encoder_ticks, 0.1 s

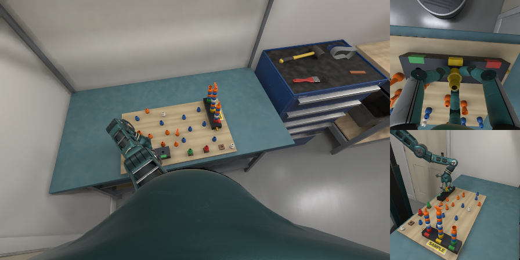R joints -37 39 39 -24 -111 -37, 448 230 59, 0 -1 -100, 30 95 -1, 21, tips 0 -19 151, 16 9 150, -17 10 151. Torso joints 840. Base. Camera 99 -2 869, 51 -3 -86, -5 -100 0
1622,2489,2493,1780,788,1627,21,0,-19,151,16,9,150,-17,10,151,840,0,0,2048

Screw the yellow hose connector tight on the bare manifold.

1623,2479,2516,1775,785,1610,18,0,-20,151,16,9,150,-17,10,151,840,0,0,2048
